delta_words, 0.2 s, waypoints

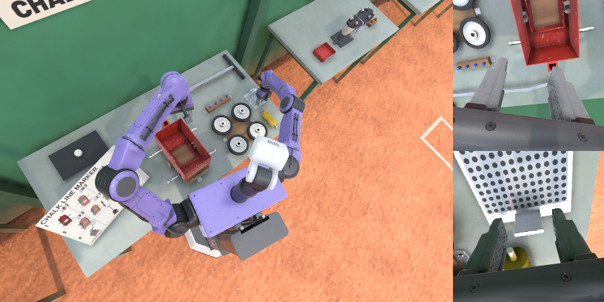R 429 1286 798, 11 98 -13, 78 0 62, 55. L -45 866 443, 10 100 3, -96 10 -27, 50. Base. Camera 1321, 14 93 32, 99 -15 0

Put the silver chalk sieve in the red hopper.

R down 9 tipaway 0 close 40 L left 106 down 44 near 47 tipaway 1 cw 13 tipright 7 B500500500
